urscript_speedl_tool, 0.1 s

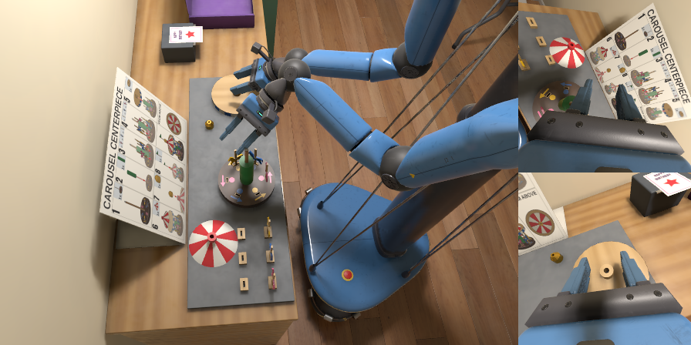R -45 1008 860, -81 58 11, 14 0 99, 56. L -44 850 533, -65 63 -43, -75 -42 51, 44. Base. Camera 1090, 2 88 47, 100 -3 0

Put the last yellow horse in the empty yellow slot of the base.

speedl(in_tool([0.000, 0.000, 0.000, 0.00, 0.00, 0.00]), a=5) # right
rq_move(104) # right
speedl(in_tool([0.129, -0.173, 0.135, 0.89, 0.25, -0.52]), a=5) # left
rq_move(137) # left
set_base([0.000, 0.000, 0.00])
